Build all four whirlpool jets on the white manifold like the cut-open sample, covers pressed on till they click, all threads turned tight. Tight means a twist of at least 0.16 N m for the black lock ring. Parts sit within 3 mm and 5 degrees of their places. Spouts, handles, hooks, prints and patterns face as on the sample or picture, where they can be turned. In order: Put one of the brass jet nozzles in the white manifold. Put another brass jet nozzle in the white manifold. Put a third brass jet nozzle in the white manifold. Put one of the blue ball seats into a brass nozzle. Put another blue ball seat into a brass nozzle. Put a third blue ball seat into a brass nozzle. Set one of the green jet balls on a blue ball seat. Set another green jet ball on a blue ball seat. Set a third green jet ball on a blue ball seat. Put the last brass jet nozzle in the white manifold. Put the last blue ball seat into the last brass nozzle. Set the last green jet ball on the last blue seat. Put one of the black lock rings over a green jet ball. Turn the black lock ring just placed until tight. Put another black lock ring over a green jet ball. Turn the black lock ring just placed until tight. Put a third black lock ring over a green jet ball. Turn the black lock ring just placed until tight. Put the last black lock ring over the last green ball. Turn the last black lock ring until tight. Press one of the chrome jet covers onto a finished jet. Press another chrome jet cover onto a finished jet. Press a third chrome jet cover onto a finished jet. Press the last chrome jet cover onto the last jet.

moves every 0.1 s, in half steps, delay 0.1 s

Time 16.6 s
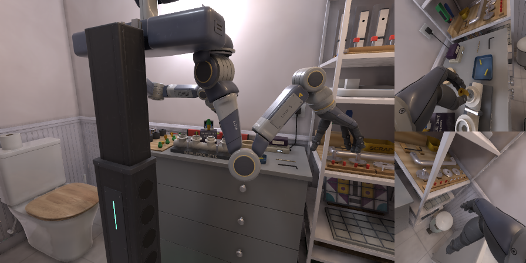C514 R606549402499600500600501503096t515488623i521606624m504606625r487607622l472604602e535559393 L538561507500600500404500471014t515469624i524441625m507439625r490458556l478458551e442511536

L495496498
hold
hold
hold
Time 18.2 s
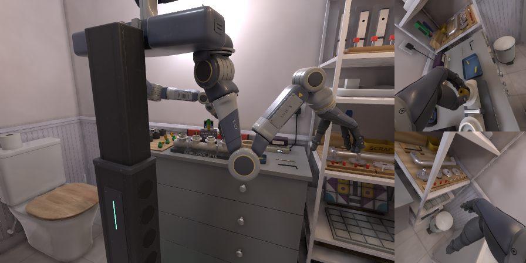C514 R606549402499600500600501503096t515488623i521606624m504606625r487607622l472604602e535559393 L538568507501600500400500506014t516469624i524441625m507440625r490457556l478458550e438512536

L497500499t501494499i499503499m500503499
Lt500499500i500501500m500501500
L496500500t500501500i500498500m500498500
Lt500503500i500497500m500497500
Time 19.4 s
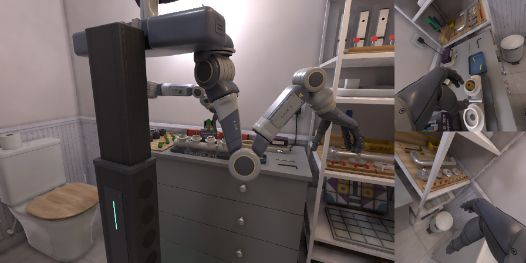C514 R606549402499600500600501503096t515488623i521606624m504606625r487607622l472604602e535559393 L526558513500600500401500490037t515480624i524427625m507428625r490459564l479461558e427507539

L405486551500480500500i500501500r500500502e402494501
L405496551498480501500e402498492
L405500551498478501500l500500501e402500483
L406504552501478502500e402500476
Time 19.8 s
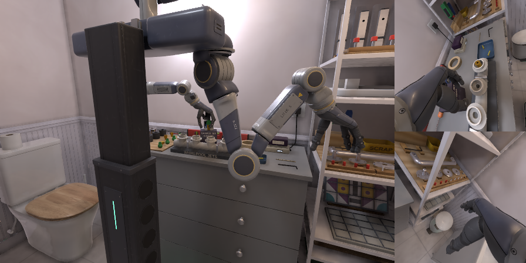C514 R606549402499600500600501503096t515488623i521606624m504606625r487607622l472604602e535559393 L505557524500600500404500473036t515479624i524428625m507428625r490459566l479461559e403507538

L406508552501480502500e402502467
L408510553500480500500e408502459
L409512555500478500500e414500454
L410514557500478500500e421498450
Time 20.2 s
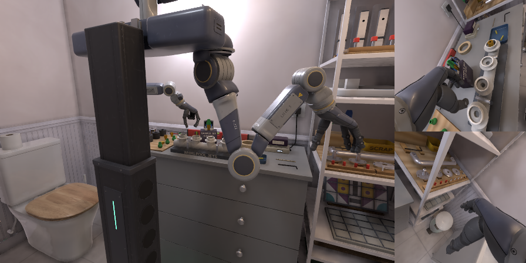C514 R606549402499600500600501503096t515488623i521606624m504606625r487607622l472604602e535558393 L487559535500600500408500460036t515479624i524428625m507428625r490459566l479461560e387508531

L412516556501478502500e427498449
L413518558501478502500e438500448
L415520561500478500500e447502448
L417522562500480500500e457498455
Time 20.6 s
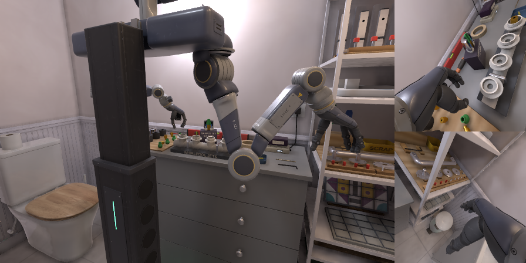C514 R606549402500600500600500503096t515488623i521606624m504606625r487607622l472604602e535558393 L465563550500600500418500443036t515479624i524428625m507428625r490459566l479461560e367508517

L419524566500480500500
L421526569500478500500
L429530572501478502500
L440530576501478502500e501506497
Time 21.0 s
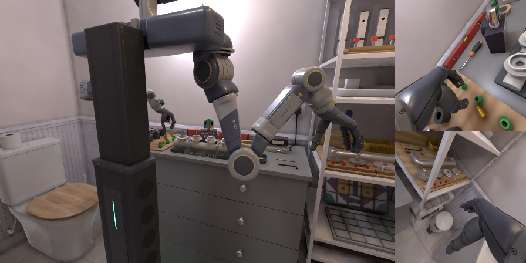C514 R606549402500600500600500503096t515488623i521606624m504606625r487607622l472604602e535559393 L450568564500600500427500432036t515479624i524428625m507428625r490459566l479461560e362508510

L458530577500478500500e513508513
L478528576500478500500e523514524
L497520555500482500500e527514527
L509512531503486501500e522510520
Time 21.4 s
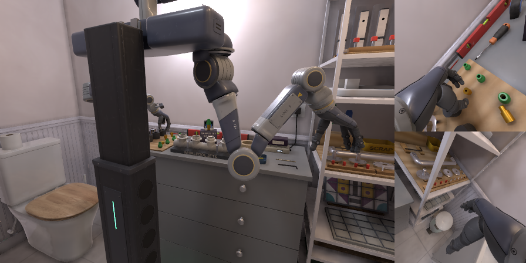C514 R606549403500600500600500503096t515488623i521606624m504606625r487607622l472604602e535558393 L443576581500600499440499420036t515479624i524428625m507428625r490459566l479461560e366511513

L508504512
hold
hold
L499498498
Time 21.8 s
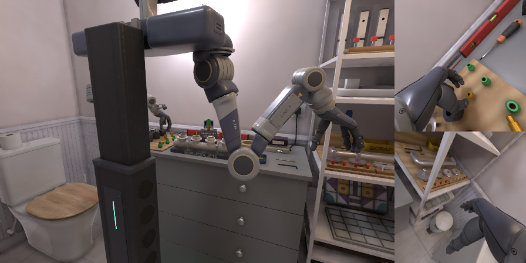C514 R606549402500600500600500503096t515488623i521606624m504606625r487607622l472604602e535558393 L444576583500600500443500418036t515479624i524428625m507428625r490459566l479461560e367512515

hold
hold
hold
L501498497
hold
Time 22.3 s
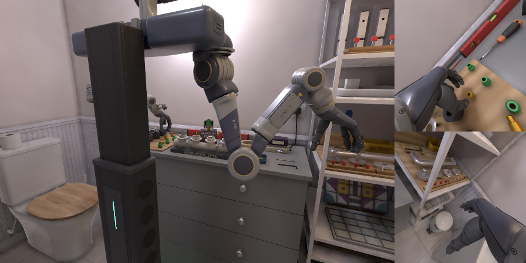C514 R606549402500600500600500503096t515488623i521606624m504606625r487607622l472604602e535558393 L444576583500600500443500418036t515479624i524428625m507428625r490459566l479461560e367512515

hold
hold
L501514497t500495500i500505500m500505500
L501530497
L501534497t500495500i500505500m500505500
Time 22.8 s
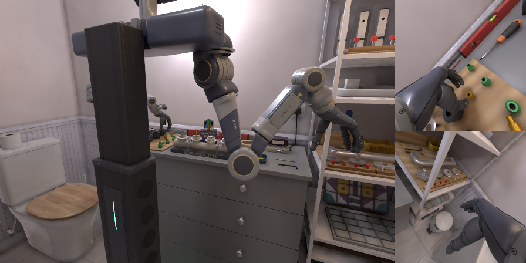C514 R606549402500600500600500503096t515488623i521606624m504606625r487607622l472604602e535558393 L444577583500600500443500418033t515478624i524429625m507429625r490459566l479461560e367513515

L499530498t500496500i500505500m500505500
L499524498t500496500i500505500m500505500
L499516498t499496500i500505500m500505500
L498508496t499501500i500505500m500505500
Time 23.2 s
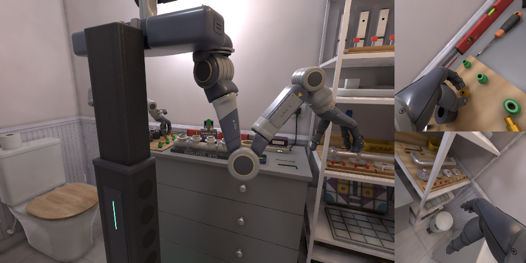C514 R606549402500600500600500503096t515488623i521606624m504606625r487607622l472604602e535558393 L444585583500600500443500418019t516471625i524437625m507437625r490459566l479461560e369517514

Li500506500m500505500
Li500506500m500499500
Li500506500m500498500
Lt501496499i499501499m500502499
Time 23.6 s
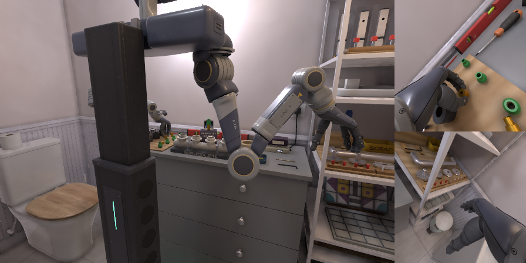C514 R606549402500600500600500503096t515488623i521606624m504606625r487607622l472604602e535558393 L444586583500600500443500418017t515473625i524442626m507440626r490459566l479461560e369518514

L499496498t501490498i499502498m500506498r500500498l500499498
L503486496499502498500t501492499i499501499m500505499r500500497l501500497
L509472491499506498500i499503499r500500497l501500497
L523458475500512500500t500493498i499504499r500500497l501499497e496472511
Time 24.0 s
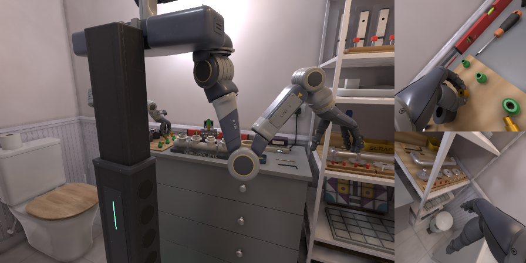C514 R606549402500600500600500503096t515488623i521606624m504606625r487607622l472604602e535558393 L445584583500600500442500419015t515471625i524442625m507440626r490459564l479461557e368516514

L542446459500516500500t500492498m499505498r500500497l501500497
L557444444500516500500t500491498r500500497l500500498
L567448437500516500500t501490497i499505498m499506497r500500497l500500498
L573456432500516500500t501489497l500499498e520484526
